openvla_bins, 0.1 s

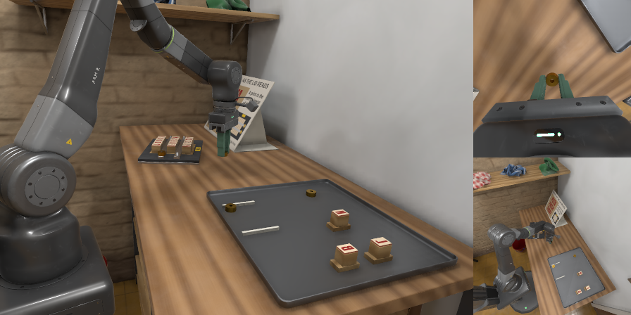R -40 -20 989, -4 95 30, -36 27 -90, 25. Base. Camera 365, 5 -95 -31

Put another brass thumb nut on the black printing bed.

117 123 143 130 107 120 0 128 128 128
